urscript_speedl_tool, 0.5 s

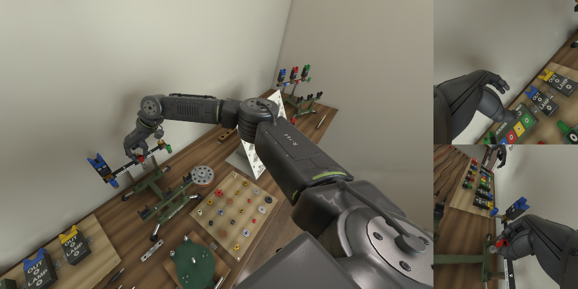R -266 420 382, 0 100 -2, -95 0 -30, 9, tips 12 28 105, 21 50 105, 5 50 106, -9 36 47, -18 35 43. L -550 432 47, 0 100 -1, 63 -1 -78, 44, tips 12 -11 105, 20 -67 105, 6 -68 105, -8 -34 55, -18 -33 50. Base. Head -30 43. Camera 1473, 0 68 73, 100 0 0

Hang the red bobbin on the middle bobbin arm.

speedl(in_tool([-0.001, 0.002, 0.020, 0.02, 0.01, 0.00]), a=5) # right
rq_move(255) # right
set_thumb([0.002, 0.001, -0.001]) # right
set_index([-0.001, -0.002, 0.000]) # right
set_middle([0.000, 0.000, 0.000]) # right
set_ring([0.000, 0.000, 0.000]) # right
set_little([0.000, 0.000, 0.000]) # right
speedl(in_tool([0.000, 0.000, 0.000, 0.00, 0.00, 0.00]), a=5) # left
rq_move(115) # left
set_thumb([0.000, 0.000, 0.000]) # left
set_index([0.000, 0.000, 0.000]) # left
set_middle([0.000, 0.000, 0.000]) # left
set_ring([0.000, 0.000, 0.000]) # left
set_little([0.000, 0.000, 0.000]) # left
set_base([0.000, 0.000, 0.000])
set_head([0.00, 0.00])
